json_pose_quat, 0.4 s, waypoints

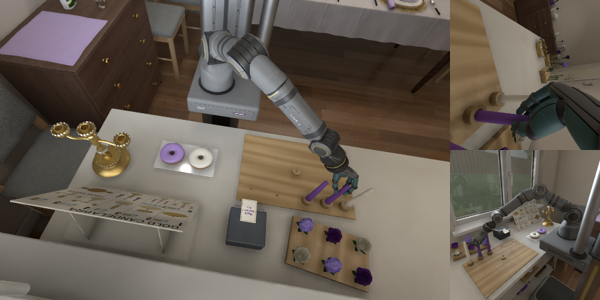R 446 478 912, 46 9 -88, -19 98 1, 11, tips 13 26 105, 18 50 105, 3 50 106. Base. Camera 775 108 1597, -52 -3 -86, -15 99 5
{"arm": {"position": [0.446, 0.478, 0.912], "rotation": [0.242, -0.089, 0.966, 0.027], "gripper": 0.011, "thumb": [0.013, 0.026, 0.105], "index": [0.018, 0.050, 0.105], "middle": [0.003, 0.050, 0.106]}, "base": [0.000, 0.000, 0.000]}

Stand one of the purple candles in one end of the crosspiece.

{"arm": {"position": [0.446, 0.478, 0.927], "gripper": 0.000, "thumb": [0.014, 0.035, 0.102], "index": [0.018, 0.046, 0.104], "middle": [0.004, 0.048, 0.104]}}
